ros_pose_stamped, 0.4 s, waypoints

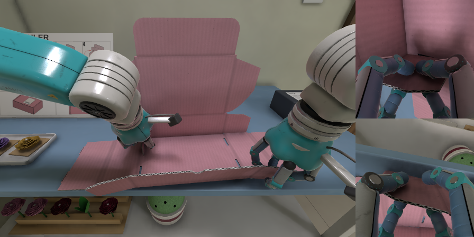R 361 -187 41, 18 1 -98, 54 84 11, 24, tips 0 -19 123, 21 0 123, 0 19 123, -19 0 123. L 471 94 41, 56 2 -83, -57 -72 -40, 6, tips 0 11 118, 10 0 116, 0 -8 115, -6 0 115. Base. Head 0 32. Camera 165 -1 287, 85 0 -53, 0 -100 0
right_pose: {position: {x: 0.3609, y: -0.1870, z: 0.0413}, orientation: {x: 0.284, y: 0.955, z: 0.030, w: 0.085}}
right_gripper: {position: 0.0242}
right_thumb: {thumb_x: 0.0000, thumb_y: -0.0191, thumb_z: 0.1232}
right_index: {index_x: 0.0206, index_y: 0.0000, index_z: 0.1231}
right_middle: {middle_x: 0.0000, middle_y: 0.0185, middle_z: 0.1228}
right_ring: {ring_x: -0.0191, ring_y: 0.0000, ring_z: 0.1229}
left_pose: {position: {x: 0.4706, y: 0.0940, z: 0.0412}, orientation: {x: -0.889, y: 0.354, z: -0.267, w: 0.117}}
left_gripper: {position: 0.0059}
left_thumb: {thumb_x: 0.0000, thumb_y: 0.0111, thumb_z: 0.1177}
left_index: {index_x: 0.0100, index_y: 0.0000, index_z: 0.1165}
left_middle: {middle_x: 0.0000, middle_y: -0.0082, middle_z: 0.1146}
left_ring: {ring_x: -0.0062, ring_y: 0.0000, ring_z: 0.1151}
base: {forward: 0.0000, left: 0.0000, turn_left: 0.000}
head: {pan: -0.001, tilt: 0.557}

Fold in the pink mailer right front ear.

right_pose: {position: {x: 0.3882, y: -0.1761, z: 0.0455}, orientation: {x: -0.122, y: 0.988, z: -0.006, w: 0.090}}
right_gripper: {position: 0.0260}
right_thumb: {thumb_x: 0.0000, thumb_y: -0.0198, thumb_z: 0.1233}
right_index: {index_x: 0.0195, index_y: 0.0000, index_z: 0.1229}
right_middle: {middle_x: 0.0000, middle_y: 0.0204, middle_z: 0.1228}
right_ring: {ring_x: -0.0207, ring_y: 0.0000, ring_z: 0.1228}
left_pose: {position: {x: 0.4682, y: 0.0965, z: 0.0283}, orientation: {x: -0.890, y: 0.358, z: -0.256, w: 0.115}}
left_gripper: {position: 0.0002}
left_thumb: {thumb_x: 0.0000, thumb_y: 0.0005, thumb_z: 0.1105}
left_index: {index_x: -0.0080, index_y: 0.0000, index_z: 0.1044}
left_middle: {middle_x: 0.0000, middle_y: 0.0077, middle_z: 0.1054}
left_ring: {ring_x: 0.0088, ring_y: 0.0000, ring_z: 0.1050}
